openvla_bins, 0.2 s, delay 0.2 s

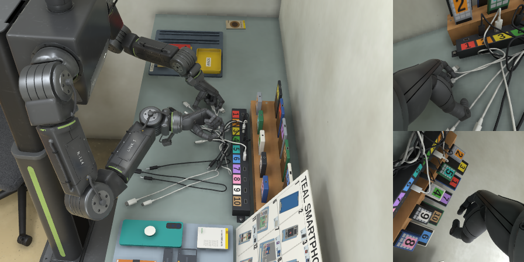R 69 8 1337, 79 52 -32, 62 -67 42, 5, tips 15 27 91, 15 52 92, 5 36 62, -9 34 55, -18 33 50. L 39 -69 1622, -8 92 39, -95 5 -32, 33, tips 13 -8 92, 13 -71 93, 6 -37 62, -8 -34 56, -18 -33 50. Base. Camera 1109, 0 -71 -71

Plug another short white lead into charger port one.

128 128 128 128 128 128 15 128 128 128 128 128 128 128 128 128 128 128 128 128 128 128 122 129 128 128 128 128 106 128 128 128 128 128 128 128 128 128 128 128 128 128 128 128 128 128 128
